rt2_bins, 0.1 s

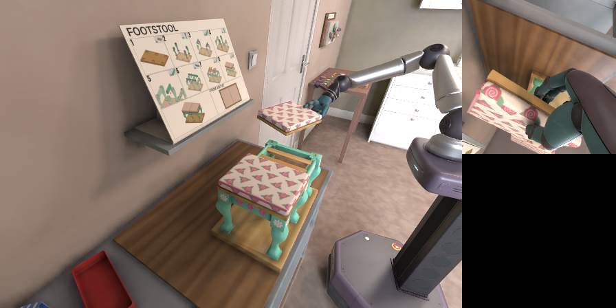R 583 -79 255, 56 83 8, 7 5 -100, 30, tips 14 24 124, 25 69 125, 6 70 125, -10 43 56, -22 42 51. Base. Camera 537 942 659, 30 -78 -55, -93 -37 1

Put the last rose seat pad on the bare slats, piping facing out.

0 121 138 133 128 127 115 214 128 128 128 128 128 128 128 128 128 128 128 128 128 128 128 128 128 128
